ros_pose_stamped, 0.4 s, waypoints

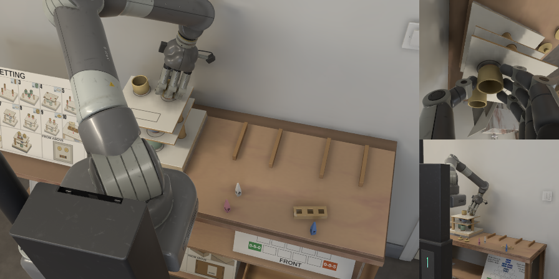R 607 136 237, -13 37 -92, -96 -26 3, 44, tips 0 -33 176, 30 28 178, 0 35 178, -30 28 178. Camera -404 -336 1302, 60 21 -77, 25 -97 -7
pose: {position: {x: 0.6071, y: 0.1364, z: 0.2369}, orientation: {x: -0.776, y: 0.597, z: 0.170, w: 0.110}}
gripper: {position: 0.0443}
thumb: {thumb_x: 0.0000, thumb_y: -0.0331, thumb_z: 0.1762}
index: {index_x: 0.0303, index_y: 0.0280, index_z: 0.1776}
middle: {middle_x: 0.0000, middle_y: 0.0345, middle_z: 0.1784}
ring: {ring_x: -0.0303, ring_y: 0.0279, ring_z: 0.1778}

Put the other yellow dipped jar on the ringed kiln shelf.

pose: {position: {x: 0.6071, y: 0.1364, z: 0.2309}, orientation: {x: -0.776, y: 0.597, z: 0.169, w: 0.111}}
gripper: {position: 0.0483}
thumb: {thumb_x: 0.0000, thumb_y: -0.0354, thumb_z: 0.1760}
index: {index_x: 0.0303, index_y: 0.0302, index_z: 0.1777}
middle: {middle_x: 0.0000, middle_y: 0.0377, middle_z: 0.1785}
ring: {ring_x: -0.0303, ring_y: 0.0300, ring_z: 0.1779}
